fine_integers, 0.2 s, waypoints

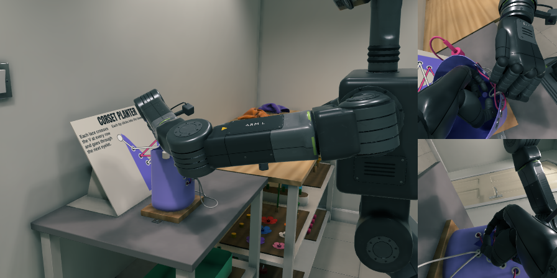R 477 11 118, 69 27 -67, 1 92 38, 0, tips 17 37 106, 19 51 108, 7 44 67, -10 42 60, -22 40 54. L 512 8 122, -24 18 -95, -1 98 19, 6, tips 18 -32 107, 18 -63 107, 6 -43 74, -10 -40 66, -22 -39 59. Base. Camera 13 965 500, 39 -89 -25, -92 -40 1
47737,1123,11778,1942,23391,4639,0,1739,3673,10647,1907,5127,10834,667,4420,6728,-963,4175,5978,-2159,4026,5448,51203,767,12175,473,-28930,-2749,646,1796,-3150,10671,1809,-6255,10737,649,-4337,7378,-1017,-4010,6602,-2154,-3930,5927,0,0,0

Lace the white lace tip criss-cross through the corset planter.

48741,1160,11729,1896,23580,4673,18,1828,3941,10472,1916,4864,10683,662,4425,6725,-965,4185,5958,-2136,4029,5445,51214,803,12056,476,-28933,-2758,634,1790,-3156,10678,1809,-6246,10729,647,-4344,7395,-1029,-4010,6631,-2124,-3934,5932,4,3,0
